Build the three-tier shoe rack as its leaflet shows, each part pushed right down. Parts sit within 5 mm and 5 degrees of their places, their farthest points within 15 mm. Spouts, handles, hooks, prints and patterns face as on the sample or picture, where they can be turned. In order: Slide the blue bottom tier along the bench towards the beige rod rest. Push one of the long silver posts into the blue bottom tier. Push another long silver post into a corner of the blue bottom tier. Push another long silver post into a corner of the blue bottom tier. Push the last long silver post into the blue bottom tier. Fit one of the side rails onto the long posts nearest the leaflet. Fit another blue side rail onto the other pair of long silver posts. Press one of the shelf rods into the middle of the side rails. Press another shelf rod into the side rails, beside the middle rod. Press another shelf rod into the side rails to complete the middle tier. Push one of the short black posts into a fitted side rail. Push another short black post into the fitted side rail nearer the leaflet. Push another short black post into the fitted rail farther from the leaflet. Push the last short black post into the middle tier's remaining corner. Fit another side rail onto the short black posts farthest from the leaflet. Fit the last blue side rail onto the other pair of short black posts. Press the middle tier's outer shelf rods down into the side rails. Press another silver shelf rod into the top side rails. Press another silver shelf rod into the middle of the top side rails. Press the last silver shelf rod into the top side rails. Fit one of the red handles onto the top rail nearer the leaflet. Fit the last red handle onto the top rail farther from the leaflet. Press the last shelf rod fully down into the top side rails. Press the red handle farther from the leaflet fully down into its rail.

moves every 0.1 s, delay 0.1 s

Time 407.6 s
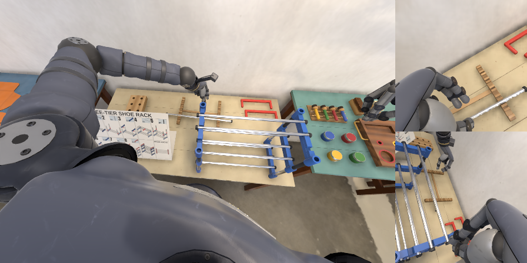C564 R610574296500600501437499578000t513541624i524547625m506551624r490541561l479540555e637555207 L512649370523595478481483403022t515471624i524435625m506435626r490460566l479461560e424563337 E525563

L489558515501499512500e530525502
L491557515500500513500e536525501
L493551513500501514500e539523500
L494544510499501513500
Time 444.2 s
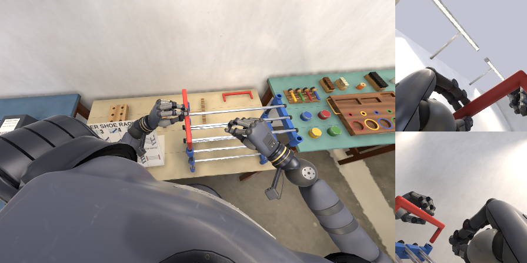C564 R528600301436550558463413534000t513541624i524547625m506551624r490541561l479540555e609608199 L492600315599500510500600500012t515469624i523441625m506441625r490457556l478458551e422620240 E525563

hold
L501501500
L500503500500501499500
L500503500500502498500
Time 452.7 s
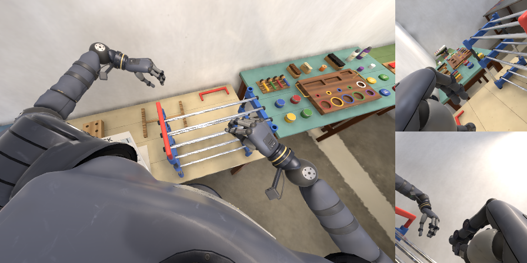C564 R529600301436550558463413534000t513541624i524547625m506551624r490541561l479540555e609608199 L457619370542591499409542500037t515479625i523428626m506427625r490460566l479461559e392587300 E525563

L501500500 B522499427
B522498424
B523498423
B523498425
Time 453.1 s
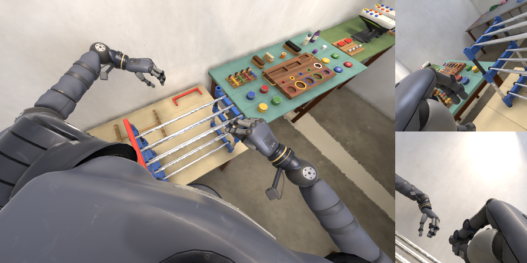C564 R529600301436550558463413534000t513541624i524547625m506551624r490541561l479540555e609608199 L458619370542591499409542500037t515479625i523428626m506427625r490460566l479461559e393587300 E525563

R501499499 B521498430
B519499435
B517499443
B515499451
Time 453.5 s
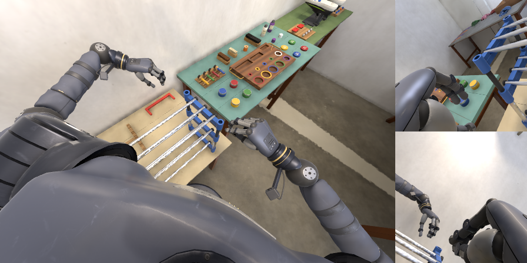C564 R529600301436550558463413534000t513541624i524547625m506551624r490541561l479540555e609608200 L458619370542591499409542500037t515479625i523428626m506427625r490460566l479461559e390587297 E525563

L499500499 B512499460
B508499473
R499500499 L498499499 B504499485
R497500499 L497499498
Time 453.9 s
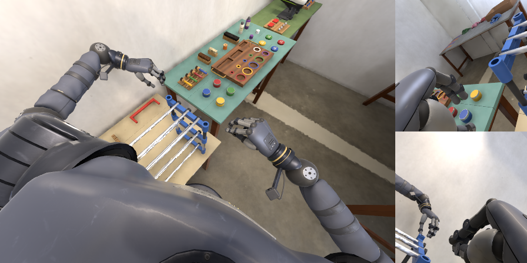C564 R529600301436550558463413534000t513541624i524547625m506551624r490541561l479540555e609608199 L457619370542591499409542500037t515479625i523428626m506427625r490460566l479461559e391587299 E525563

hold
hold
hold
hold
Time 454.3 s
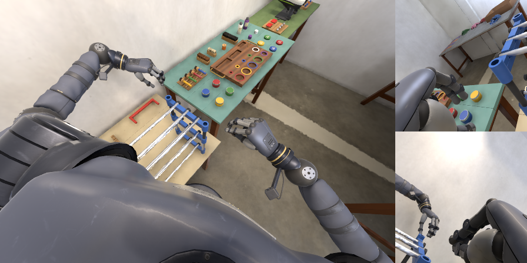C564 R528600301436550558463413534000t513541624i524547625m506551624r490541561l479540555e609608200 L457619370542591499409542500037t515479625i523428626m506427625r490460566l479461559e392587300 E525563

Lt500497500i500502500m500501500 B500500500
Lt501487498i500507499m500505499r500500498l500500499
Lt500497500i500502500m500501500r499500500l500499500
Lt500501500i500501500m500502500l500500501
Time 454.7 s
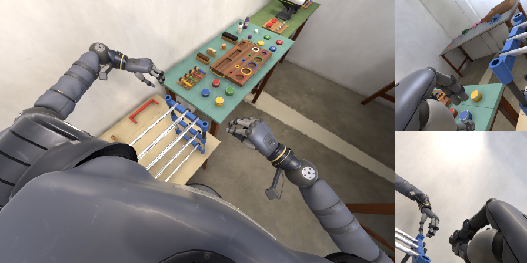C564 R528600301436550558463413534000t513541624i524547625m506551624r490541561l479540555e609608200 L457619370542591499409542500026t515472624i523432625m506430625r490460565l479461559e392587300 E525563

Lr500500501l500500501
hold
hold
hold
L498504502499498500500
